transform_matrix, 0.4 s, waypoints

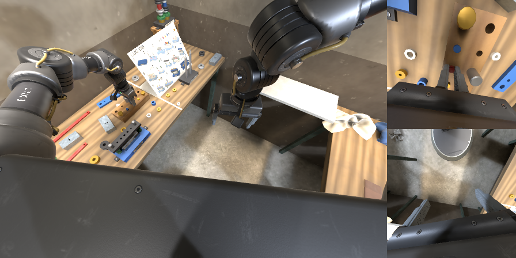R 374 -96 298, 0 0 -100, 0 100 0, 110. L 604 447 56, 0 0 -100, 43 90 0, 13. Base. Camera 115 8 699, 48 6 -88, 12 -99 0
right matrix: -1.000 0.001 -0.001 0.374 0.001 1.000 0.000 -0.096 0.001 0.000 -1.000 0.298; gripper: 0.110
left matrix: -0.903 0.430 0.001 0.604 0.430 0.903 0.000 0.447 0.000 0.001 -1.000 0.056; gripper: 0.013
base: 0.000 0.000 0.000

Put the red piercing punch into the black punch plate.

left matrix: -0.902 0.431 0.000 0.590 0.431 0.902 0.000 0.443 0.000 0.000 -1.000 0.118; gripper: 0.000
